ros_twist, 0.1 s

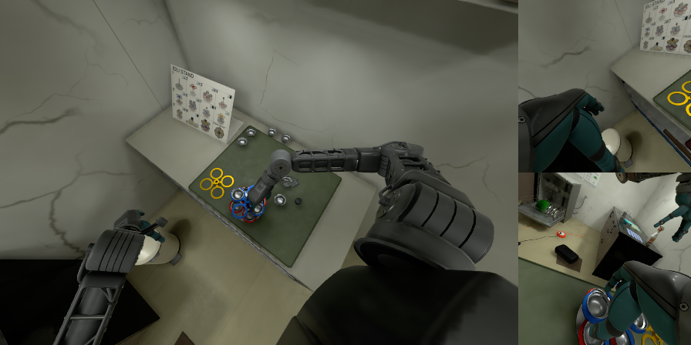R 335 -213 969, -4 3 -100, 19 98 2, 42, tips 15 8 124, 15 86 126, 6 43 74, -10 40 66. L 527 102 1107, 0 0 -100, -100 0 0, 96, tips 15 12 123, 21 -106 124, 4 -106 125, -13 -107 122. Base. Camera 201 -48 1674, 29 -35 -89, -76 -65 0

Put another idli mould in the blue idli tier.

right_twist: {linear: {x: -0.055, y: -0.124, z: -0.008}, angular: {x: 0.09, y: 0.28, z: -0.33}}
right_gripper: {position: 0.042}
right_thumb: {thumb_x: 0.000, thumb_y: 0.000, thumb_z: 0.000}
right_index: {index_x: 0.000, index_y: 0.000, index_z: 0.000}
right_middle: {middle_x: 0.000, middle_y: 0.000, middle_z: 0.000}
right_ring: {ring_x: 0.000, ring_y: 0.000, ring_z: 0.000}
left_twist: {linear: {x: 0.000, y: 0.000, z: 0.000}, angular: {x: 0.00, y: 0.00, z: 0.00}}
left_gripper: {position: 0.096}
left_thumb: {thumb_x: 0.000, thumb_y: 0.000, thumb_z: 0.000}
left_index: {index_x: 0.000, index_y: 0.000, index_z: 0.000}
left_middle: {middle_x: 0.000, middle_y: 0.000, middle_z: 0.000}
left_ring: {ring_x: 0.000, ring_y: 0.000, ring_z: 0.000}
cmd_vel: {linear: {x: 0.000, y: 0.000}, angular: {z: 0.00}}
